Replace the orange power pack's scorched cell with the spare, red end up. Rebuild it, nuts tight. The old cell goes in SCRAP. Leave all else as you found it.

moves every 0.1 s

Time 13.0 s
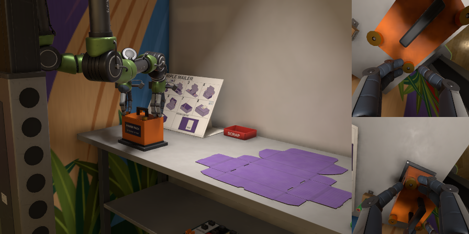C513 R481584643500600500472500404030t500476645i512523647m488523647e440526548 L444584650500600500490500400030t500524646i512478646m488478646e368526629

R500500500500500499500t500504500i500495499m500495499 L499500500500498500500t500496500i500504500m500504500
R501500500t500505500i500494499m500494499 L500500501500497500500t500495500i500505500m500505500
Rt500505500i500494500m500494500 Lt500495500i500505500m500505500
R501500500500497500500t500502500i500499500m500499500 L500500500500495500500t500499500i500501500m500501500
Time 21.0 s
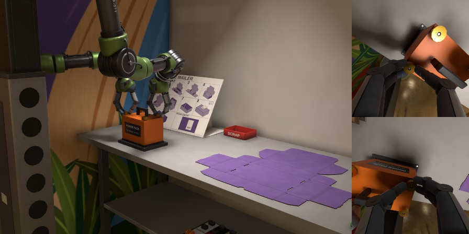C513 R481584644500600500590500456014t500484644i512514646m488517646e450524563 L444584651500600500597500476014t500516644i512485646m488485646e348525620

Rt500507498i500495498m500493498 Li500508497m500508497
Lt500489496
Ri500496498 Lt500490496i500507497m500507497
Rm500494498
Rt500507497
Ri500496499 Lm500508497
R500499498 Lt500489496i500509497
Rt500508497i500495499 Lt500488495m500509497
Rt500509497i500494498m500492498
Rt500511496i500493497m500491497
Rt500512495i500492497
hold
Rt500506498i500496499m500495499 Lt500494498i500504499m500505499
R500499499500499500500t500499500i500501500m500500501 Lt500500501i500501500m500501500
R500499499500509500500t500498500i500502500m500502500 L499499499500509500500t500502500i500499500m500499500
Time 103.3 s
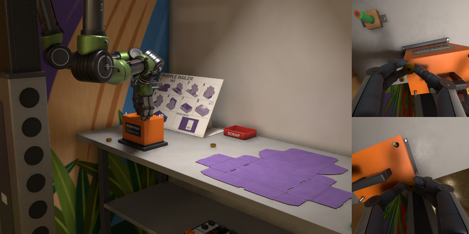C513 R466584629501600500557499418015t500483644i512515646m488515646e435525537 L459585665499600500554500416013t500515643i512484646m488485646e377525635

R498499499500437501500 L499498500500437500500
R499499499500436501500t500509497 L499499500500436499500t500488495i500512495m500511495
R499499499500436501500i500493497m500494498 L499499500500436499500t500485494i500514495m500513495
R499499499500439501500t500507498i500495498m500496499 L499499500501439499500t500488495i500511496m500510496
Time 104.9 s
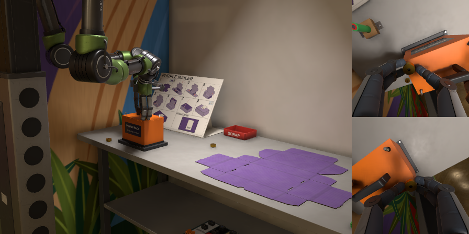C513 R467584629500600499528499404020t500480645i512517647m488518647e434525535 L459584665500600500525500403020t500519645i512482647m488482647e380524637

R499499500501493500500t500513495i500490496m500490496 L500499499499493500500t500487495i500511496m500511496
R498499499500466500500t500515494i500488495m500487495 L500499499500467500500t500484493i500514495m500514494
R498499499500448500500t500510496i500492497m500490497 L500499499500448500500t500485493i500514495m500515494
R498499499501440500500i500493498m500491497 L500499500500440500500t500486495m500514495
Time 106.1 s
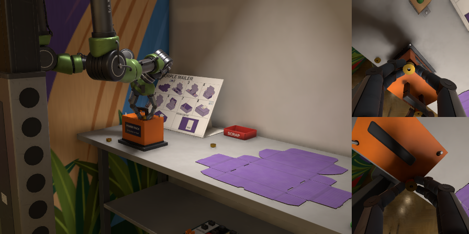C513 R466584628500600500600500495019t500481644i512517646m488517647e442526552 L459584665500600500600500491018t500517644i512482646m488482646e365526627

R500499500500551500500t500496500i500504500m500504500 L499499498500551500500t500504500i500496500m500496500
R500499500500560500500t500496501i500506501m500506500 L500499498500560499500
R500499500500563500500t500497501 L500499499499563499500i500497500m500497500
R499499500501564500500t500502501i500496500m500495500 L500499499499564499500t500499501i500504500m500504500
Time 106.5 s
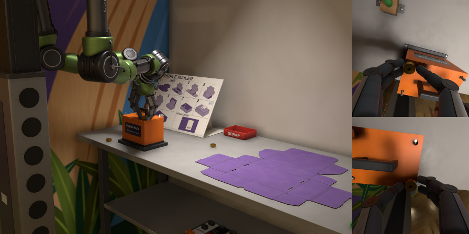C513 R467584629501600499583499444028t500477645i512522647m488522647e438526544 L459585665499600500581501441025t500521644i512479646m488479647e371526631

R499499500501564500500t500504500i500495500m500495500 L500499499499564499500i500504500
R499499500501561500500t500505500i500495500m500495500 L499498499499561499500t500498501i500504500m500505500
R499499500502545500500t500503499i500498499m500498499 L499498499499545500500t500501501i500499500m500501500
R499499500502523500500t500509497i500493498m500493498 L500498499499524500500t500496499i500503499m500503499
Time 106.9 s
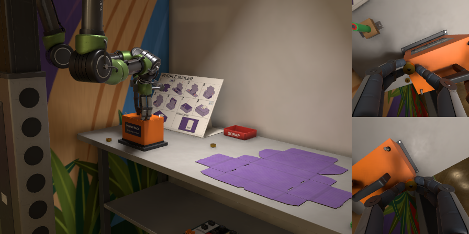C513 R467584629500600499528499404019t500481645i512517646m488517646e434525535 L459584665500600500525500403021t500520645i512481646m488482647e380524637

R499499500501492500500t500515494i500488496m500489496 L500499499500493500500t500489496i500509497m500509497
R499499499500466500500t500518492i500485494m500486495 L500500499500467500500t500482492i500515495m500515494
R499499499500449500500t500516493i500487495m500488495 L500500499500449500500t500484492i500515494m500516493
R499499499501440500500i500487495m500489496 L500499500500440500500t500486494i500513496m500516494
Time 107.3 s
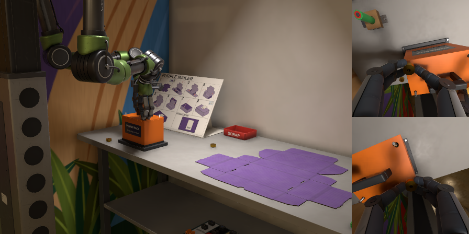C513 R466584629501600499557499418014t500484644i512515646m488514645e435525537 L459585665500600500554500416014t500515643i512485645m488483646e377525635

R499499499501437501500t500515494m500490496 L500499500500437500500t500484493i500514495m500517493
R499498499501436501500i500488496 L500499499500436500500
R499498499500435501500 L500499499500435499500
R499498499500438501500t500511496i500492497m500493498 L500499499500438499500t500487495i500510496m500513495
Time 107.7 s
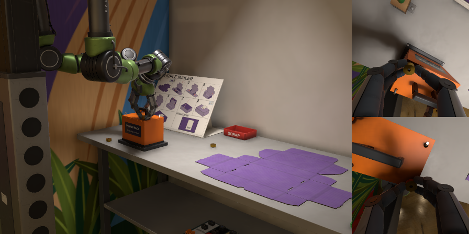C513 R466584629501600500596499472014t500484644i512515646m488514645e439526547 L459585665498600500595502469014t500516643i512485646m488484646e369526630

R499498499499454501500t500504499i500497499m500498499 L500498499500454498500t500496499i500503499m500504499
R499498499499475501500t500499500i500501500m500501500 L500498498500476498500t500501500i500499500m500499500
R499499499500506501500t500498500i500502500m500502500 L499499498500507498500t500502500i500498500m500498500
R500499500500533500500t500497500i500503500m500503500 L499499497501533499500t500503500i500497500m500497500
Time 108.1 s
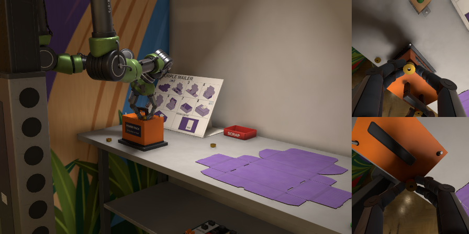C513 R466584629500600500600500494019t500481645i512517646m488517646e442526552 L459584665500600499600500491019t500518644i512483646m488481646e365526627

R500499500500551500500t500496500i500504500m500503500 L499499498501551500500t500503500i500497500m500497500
R500499500500560500500m500503500 L500499498500559500500m500497500
R499499500501562500500i500503500m500503500 L500499499499563499500
R499499500501563500500t500503501i500496500m500497501 L500499499499564499500t500499501i500503500m500504500
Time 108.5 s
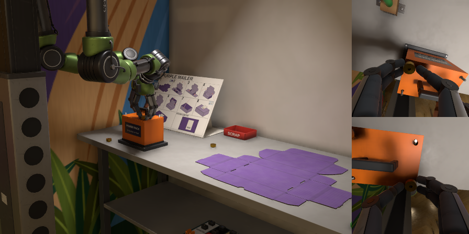C513 R466584629501600499577499437026t500478645i512521646m488520646e438526544 L459585665499600500576501434024t500520644i512480646m488479646e371526631

R499499500501564500500t500503501 L500499499499564499500
R500499500501561500500t500503500 L500498499499561499500t500498501
R499499500502545500500t500502499m500498499 L500498499499545500500t500501500i500501500m500501500
R499499500502523500500t500508497i500495498m500494497 L500498499499524500500t500494498i500505498m500505498
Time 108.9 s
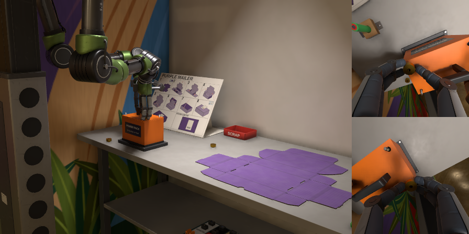C513 R467584629500600499532499405019t500481645i512517646m488517647e434525535 L459584665500600500529500404020t500519645i512482646m488482647e380524637

R499499500501493500500t500514495i500491497m500489496 L500499499500493500500t500487494i500511496m500510496
R499499499500467500500t500512496 L500499499500467500500t500482492i500514494m500515494
R499499499500449500500i500492497m500491497 L500499499500448500500t500488495i500511496m500512495
R498499499501440500500t500511496i500492497m500491497 L500499500500440500500t500491497i500509498m500511497
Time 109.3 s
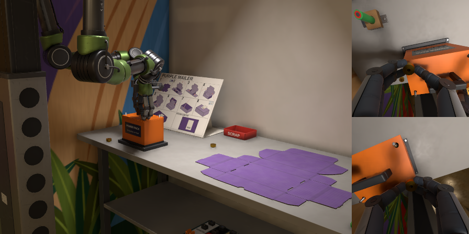C513 R466584629501600499557499418014t500484644i512515646m488515646e435525537 L459584665499600500554500416014t500515643i512485645m488484646e377525635

R498499499501436500500t500514494i500490496m500489496 L499499500500437500500t500490496i500509497m500511496
R499499499501435501500 L499499499500436499500t500487495i500511496m500512495
R499499499500435501500t500513495 L499499499500436499500t500485494i500512496m500514495
R499499499499439501500t500511496i500492497m500491497 L500499499500439499500t500484493i500513495
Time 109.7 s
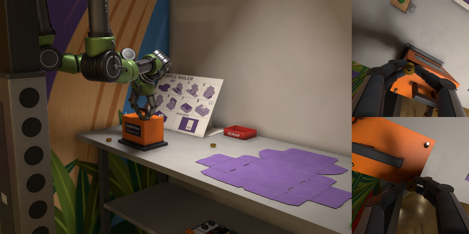C513 R466584629501600500596499473014t500484644i512514645m488515646e440526547 L459584665499600500595501470013t500515643i512485645m488485646e368526630

R499498499499455501500t500513495i500491497m500490496 L500499499500455498500m500514495
hold
R499499499500488501500t500512495
hold
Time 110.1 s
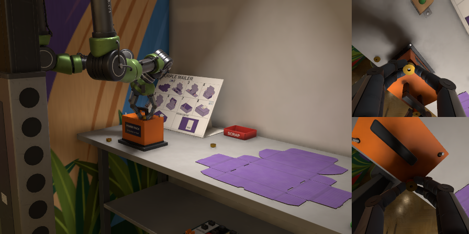C513 R466584628500600500600500503014t500484644i512515646m488515646e443526553 L459584666500600499600500499013t500515643i512485645m488484646e364526627

Rt500510496i500492497m500491497
Rt500511496i500491497m500490497
Rt500507498i500494498m500493498 L499499499
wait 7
Lt500486494i500512495
Rt500504499i500497499m500497499 L500499498500499500500t500493498i500506498m500506498
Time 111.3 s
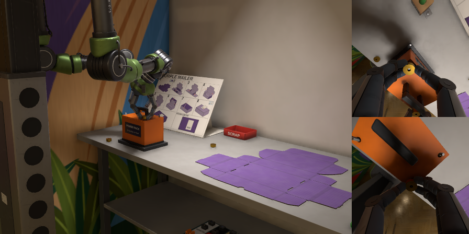C513 R466584628500600500600500504015t500484644i512515646m488516646e443526553 L459584666500600500600500500013t500515643i512485645m488484646e364526627

R499499499500502500500t500499500i500501500m500501500 L500499498500501500500t500501500i500500501m500499500
R500499500500518500500t500498500i500502500m500502500 L500499497500518500500t500502500i500498500m500498500
R500500500500537500500t500497500i500503500m500503500 L499499497500537500500t500503500i500498500m500498500
R500500500500553500500t500496500i500504500m500503500 L499500497500552500500t500503500i500497500m500497500
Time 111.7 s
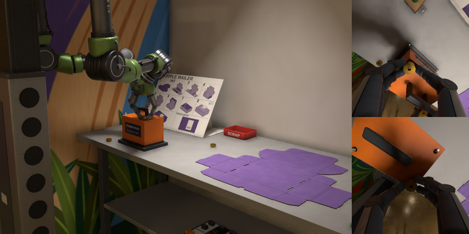C513 R466584629500600500598500482020t500481645i512518646m488519646e442526551 L459584665499600500598500478019t500518644i512482646m488482646e365526628

R500499499500560500500t500495500i500505500m500505500 L500499498500560500500i500497500m500497500
R499499500501563500500i500504500 L500499498499563499500t500502500
R499499500501563500500t500503501i500496501m500496500 L500498499499564499500t500500502i500503501m500503501
R499499500501564500500t500503501i500496501m500495500 L500498499499564499500t500499502
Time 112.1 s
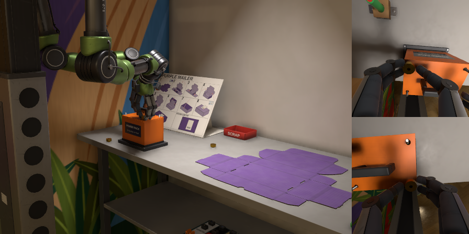C513 R466584629500600499572499430026t500478645i512521646m488521646e437526542 L459584665499600500569501428023t500520644i512480646m488480646e373525633

R500499500501561500500t500504500i500496500 L500498499499561499500t500498501i500499500m500504500
R500499500501545500500i500498499 L499499499499545500500t500498499i500503499m500503499
R499499500502523500500t500509497i500493498m500494498 L500499499499524500500t500491496i500509496m500508496
R499499500501493499500t500516494i500488496m500489496 L500499499500493500500t500485493i500515494m500514494
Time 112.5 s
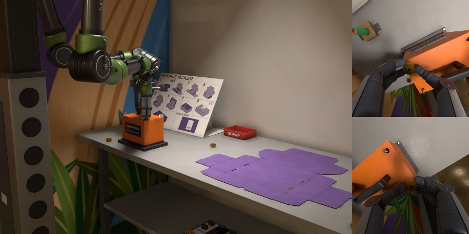C513 R467584629500600500526500403017t500483645i512516646m488517646e434525534 L459584665500600500523500403016t500516644i512482646m488484646e381524637

R499499499501467499500t500519491i500484494m500484494 L501499499500467500500t500484493i500516494m500515494
R498499499500449500500t500517492i500486494m500485494 L500499499500448500500t500484493i500517494m500515494
R498499499500440500500t500516494i500487495m500486495 L500498500500440500500
R498498499500437501500t500515494i500489496m500487495 L500498500500437500500
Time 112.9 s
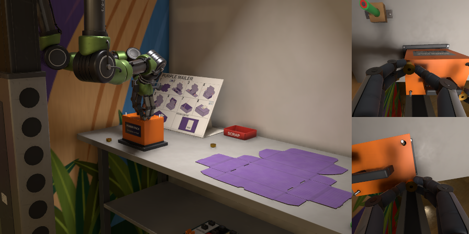C513 R466584629501600499564499423015t500484644i512514646m488516646e436526540 L459585665499600500561500421014t500516643i512483646m488485646e375525634

R499498499500436501500t500512496i500491497m500489497 L500498500500436500500
R499498498500436501500t500509497i500493498m500492497 L500498500500436499500
R499498498500439501500t500507498i500495498m500494498 L500498500501439499500t500488495i500512496m500510496
R499499499500454501500t500503499i500498499m500498499 L500498500501454498500t500496499i500504499m500503499
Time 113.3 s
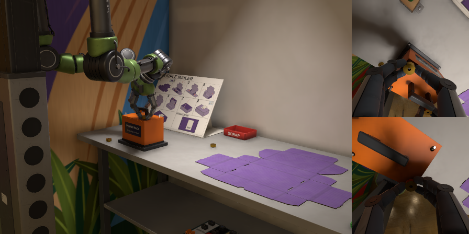C513 R466584628501600500599499488016t500482645i512515646m488516646e441526549 L459584665499600499599501485015t500516643i512483646m488485646e366526628

R499499499500476501500t500500499i500501500m500501500 L500498499501476498500t500501500i500499500m500499500
R499499499500507501500t500499500i500502500m500502500 L500499499500507499500t500502500i500498500m500498500
R499499500500533500500t500497500i500503500m500503500 L499499498500533500500t500503500i500497500m500497500
R500499500500551500500t500496500i500503500m500504500 L499499498500551500500t500503500i500497500m500497500
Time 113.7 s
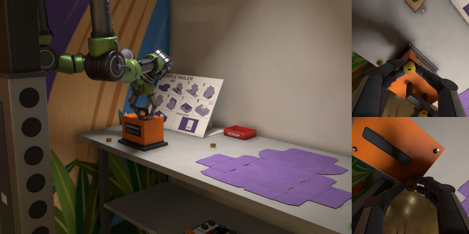C513 R466584629501600500598499482021t500480645i512518646m488519646e442526551 L459584665499600500598501479021t500519644i512480646m488482646e365526628

R500499500500560500500t500495500i500505500m500504500 L500499498500560499500
R500499500500563500500i500505500 L500499499500563499500i500498500m500496500
R499499500501564500500t500503501i500496500m500496500 L500499499499564499500t500499501i500504500m500503500
R499499500501564500500t500503500i500496500 L500499499499564499500i500505500
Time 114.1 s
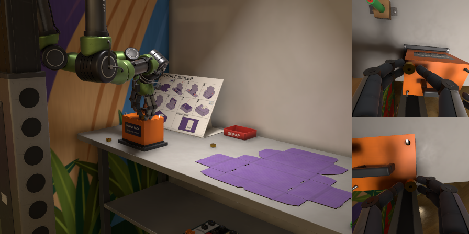C513 R467584629501600499565499424025t500478645i512520646m488520647e437526542 L459584665499600501563501422023t500520644i512480647m488481646e373525633

R499499500502561500500t500504500 L499498499499561499500t500498501i500505500
R499499500502545500500t500501500i500499500m500499500 L499498499499545499500t500497501i500500499
R499499500502523500500t500506499i500496499m500496499 L500498499499524500500t500497499i500503499m500502499
R499499500501492500500t500502500i500498500m500498500 L500499499499493500500t500491496i500509497m500508497
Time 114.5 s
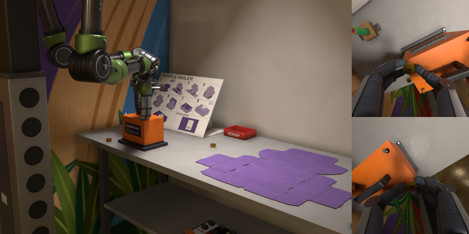C513 R467584629500600500526500404019t500481645i512517646m488517646e433525534 L459584665500600500523500403019t500518645i512482646m488483646e380524637

R499500499500466500500t500505499i500496499m500496499 L501499500500467501500t500485493i500515495m500513495
R499499499500449500500t500511496i500490497m500491497 L500499500500448500500t500488494i500513495
R498499499500440500500t500512494i500490496m500490496 L500499500500440500500t500490497i500511497m500510497
R498499499501437500500t500510495i500493497m500493497 L500499500500437499500i500510497
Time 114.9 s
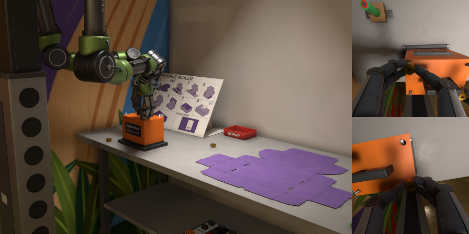C513 R466584629501600499570499429014t500483644i512514646m488514646e436526539 L459584665499600500568500427014t500516644i512485646m488485646e375525634

R499498499500436501500t500512495i500492497m500492497 L500499499500436499500t500488496m500510497
R499498499500436501500t500510497i500493498m500493498 L500499499500436499500t500489496i500509497m500508497
R499498499500439501500t500508497i500494498m500494498 L500499499500439499500t500492497i500507498m500506498
R499498499500455501500t500503499i500498499m500498499 L500499499500455499500t500497499i500502499m500502499
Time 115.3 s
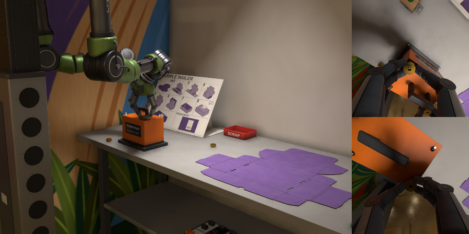C513 R466584628501600500599499488014t500483644i512515646m488514646e441526549 L459584665499600499599501485014t500516644i512485646m488485646e366526628

R499498499500476501500t500499500i500501500m500501500 L500499499500477499500t500501500i500499500m500499500
R499499500500507501500t500498500i500502500m500502500 L499499498500507499500t500502500i500498500m500498500
R499499500500533500500t500497500i500503500m500503500 L499499498501533500500t500503500i500497500m500497500
R500499500500551500500t500496500i500504500m500504500 L499499498501551500500t500504500i500496500m500496500
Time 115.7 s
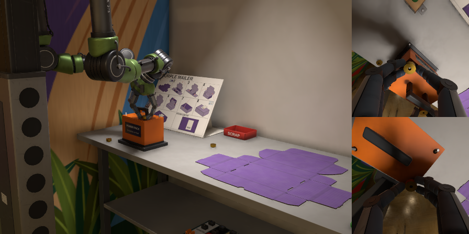C513 R466584629501600500598499482020t500480644i512517646m488518646e442526551 L459584665499600500598501479020t500520644i512482646m488482646e365526628

R499499500500560500500t500497500i500503500 L499499499500560499500t500506500i500495500m500494500
R500499500500563500500t500499500i500503500m500503500 L499499499499563499500t500504501
R499499500501564500500t500502501i500497501m500497501 L500499499499564499500t500498501i500504500m500504500
R499499500501564500500 L500499499499564499500t500497501i500505500m500504501
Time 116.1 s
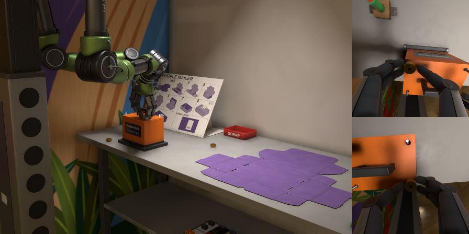C513 R467584629501600499565499424023t500479645i512519647m488519647e437526542 L459584665500600500563501422025t500522645i512480647m488480646e373525632

R499499500502561500500t500503501 L500499499499561499500t500496500
R499499500502545500500t500500501i500499500m500499500 L500498499499546500500t500495500i500503500m500503500
R499499500502524500500t500506498i500495498m500495498 L500498498499524500500t500496499i500503499m500503499
R499499500501494500500t500514494i500489496m500489496 L500499499500493500500t500490496i500509497m500508497
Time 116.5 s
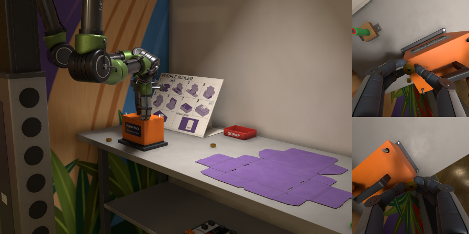C513 R467584629500600500526500403017t500482645i512516646m488517647e433525534 L459584665500600500523500403018t500517645i512482647m488483647e381524637

R499499500500469500500 L499499499500467500500t500488494i500512495m500511495
R498499500500452500500t500511496 L499499499500449500500t500488494i500512495m500512495
R498499499500443500500 L499499499500440500500t500486494i500513495m500513495
R498499499501441500500 L500498500500437500500t500485493i500514495m500514495
